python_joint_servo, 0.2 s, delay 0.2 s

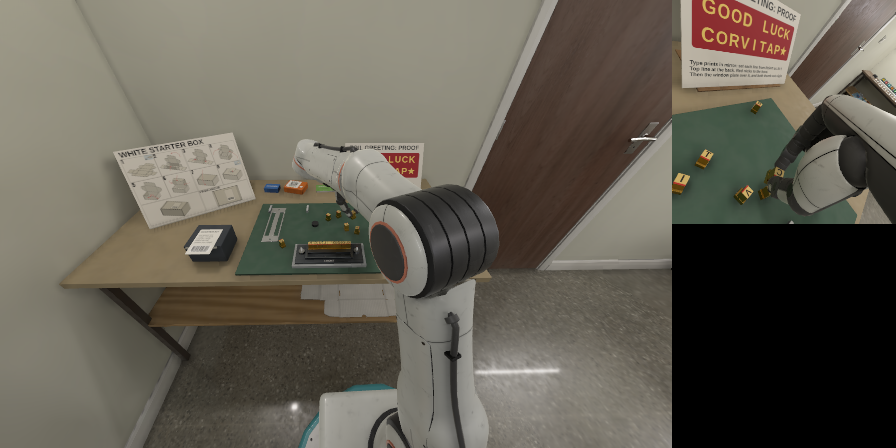R joints -20 17 89 -70 86 71, 671 62 108, 6 -10 -99, 48 -87 11, 1, tips 21 50 176, 23 80 177, 9 64 89, -14 60 80, -31 59 72. Torso joints 313. Base. Head -3 40. Camera 27 153 590, 77 -3 -64, -4 -100 0
arm.servo_j([-0.357, 0.298, 1.556, -1.228, 1.496, 1.232])
arm.gripper.move(0.001)
arm.move_thumb(0.021, 0.050, 0.176)
arm.move_index(0.023, 0.080, 0.177)
arm.move_middle(0.009, 0.064, 0.089)
arm.move_ring(-0.014, 0.060, 0.080)
arm.move_little(-0.031, 0.059, 0.072)
torso.move(0.313)
base.move(0.000, 0.000, 0.000)
head.move(-0.044, 0.697)

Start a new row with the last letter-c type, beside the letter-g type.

arm.servo_j([-0.380, -0.069, 2.014, -1.138, 1.019, 1.164])
arm.gripper.move(0.000)
arm.move_thumb(0.022, 0.063, 0.172)
arm.move_index(0.025, 0.068, 0.173)
arm.move_ring(-0.014, 0.062, 0.079)
arm.move_little(-0.030, 0.059, 0.073)
